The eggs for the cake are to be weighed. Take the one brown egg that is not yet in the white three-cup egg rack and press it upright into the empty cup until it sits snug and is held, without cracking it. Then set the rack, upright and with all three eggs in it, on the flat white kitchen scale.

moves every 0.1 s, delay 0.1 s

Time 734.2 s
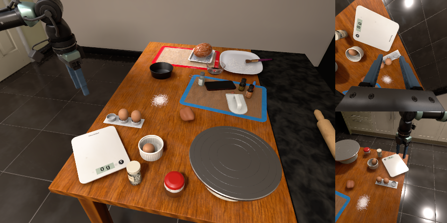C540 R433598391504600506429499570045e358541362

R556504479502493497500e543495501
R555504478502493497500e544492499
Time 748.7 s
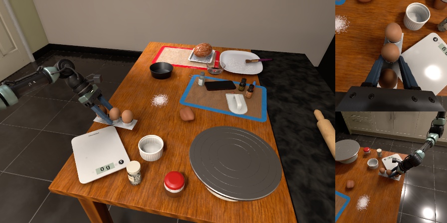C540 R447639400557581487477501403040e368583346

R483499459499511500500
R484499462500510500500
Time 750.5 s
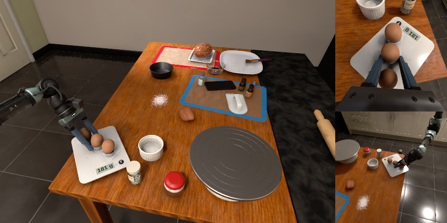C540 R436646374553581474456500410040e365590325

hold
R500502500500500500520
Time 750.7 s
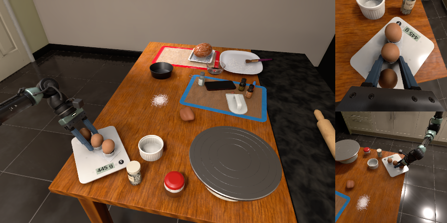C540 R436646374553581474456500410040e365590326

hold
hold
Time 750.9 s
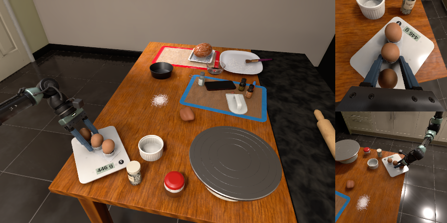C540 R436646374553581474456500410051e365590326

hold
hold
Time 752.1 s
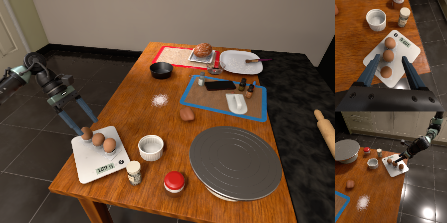C540 R434623375553581474456500410060e365590328

R499484501
R500492501
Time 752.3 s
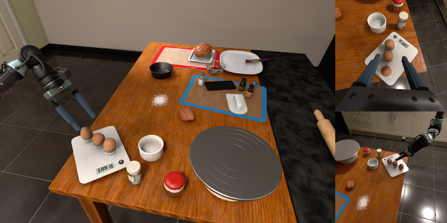C540 R434619376553581474456500410060e364589329

R500498500
hold
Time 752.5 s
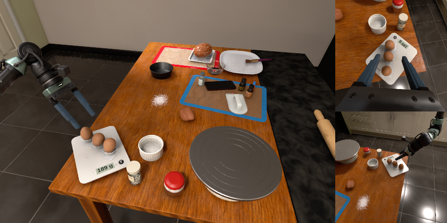C540 R434618376553581474456500410060e364589330

hold
hold
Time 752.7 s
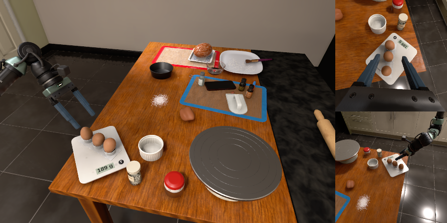C540 R434618376553581474456500410060e364589330

hold
hold
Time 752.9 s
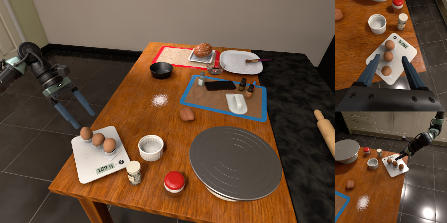C540 R434618376553581474456500410060e364589330

hold
hold
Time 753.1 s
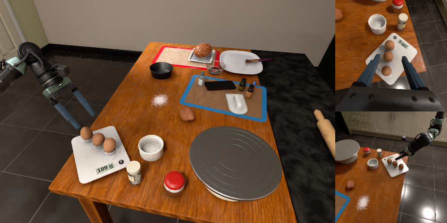C540 R434618376553581474456500410060e364589330

done
